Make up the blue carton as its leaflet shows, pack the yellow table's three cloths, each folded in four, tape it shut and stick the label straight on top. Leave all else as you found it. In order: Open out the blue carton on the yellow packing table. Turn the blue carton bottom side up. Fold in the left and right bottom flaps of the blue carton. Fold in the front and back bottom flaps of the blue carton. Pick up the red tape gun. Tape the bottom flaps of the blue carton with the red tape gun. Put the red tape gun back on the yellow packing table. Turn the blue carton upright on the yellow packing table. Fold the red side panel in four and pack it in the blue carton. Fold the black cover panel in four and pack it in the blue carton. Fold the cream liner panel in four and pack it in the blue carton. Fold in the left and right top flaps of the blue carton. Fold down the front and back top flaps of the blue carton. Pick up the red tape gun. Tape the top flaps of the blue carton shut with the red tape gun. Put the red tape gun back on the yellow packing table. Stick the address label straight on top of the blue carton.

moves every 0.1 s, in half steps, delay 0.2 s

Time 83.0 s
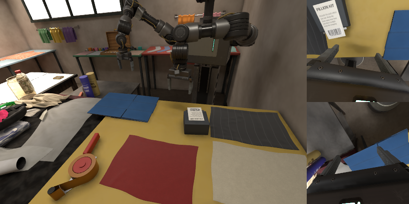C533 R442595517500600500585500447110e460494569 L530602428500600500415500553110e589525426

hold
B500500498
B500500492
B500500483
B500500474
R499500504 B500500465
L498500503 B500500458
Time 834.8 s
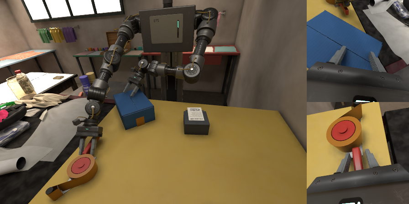C533 R410637356490567426401500514045e434562461 L450614452444563447431500572070e551585449

R500500497e500498500
hold
hold
hold
hold
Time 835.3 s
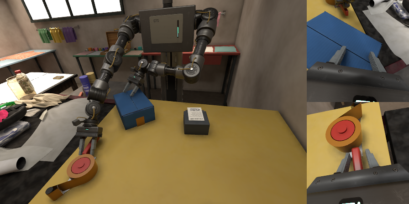C533 R410637355490567427401500514045e434562461 L449613452444563447431500572070e551585448

L501508498
R501500498 L501514498
R503500500 L501520498
L501518498
hold
hold
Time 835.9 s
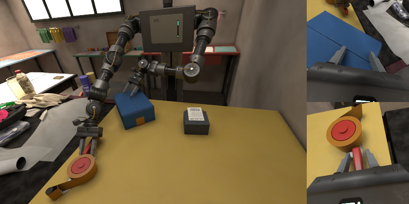C533 R411636356490567426401500514045e433561461 L449614452443563446431500572070e550584448

R500504497500500500485
hold
hold
hold
hold
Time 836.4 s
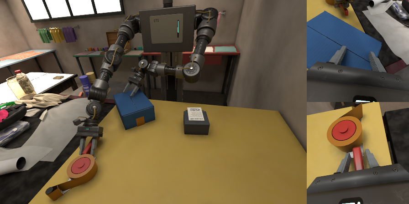C533 R411637356490567426401500514037e433561461 L449614452443562446431500572070e550583447

hold
hold
hold
R498502499500500500470
hold
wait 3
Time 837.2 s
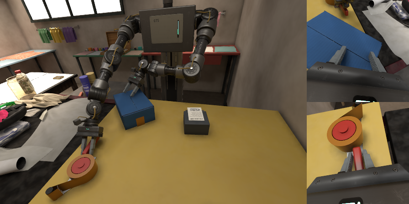C533 R411636356489566426401500514023e433561461 L449614452443562446431500572070e550583447

hold
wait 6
R495500504503502500500
R498488503506500499500e466482503
R500476503507498497500e455474507
R505466503507498497500e448468507
